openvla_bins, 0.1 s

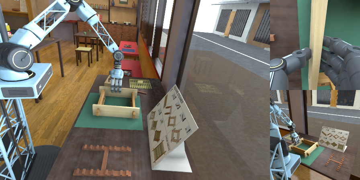R -152 -3 1313, -8 94 32, 3 32 -95, 9, tips 0 -17 174, 30 15 178, 0 15 178, -30 14 178. Camera 663, 9 -89 -45

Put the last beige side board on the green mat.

128 128 128 128 128 128 16 128 112 134 128 137 131 128 138 132 128 139 132
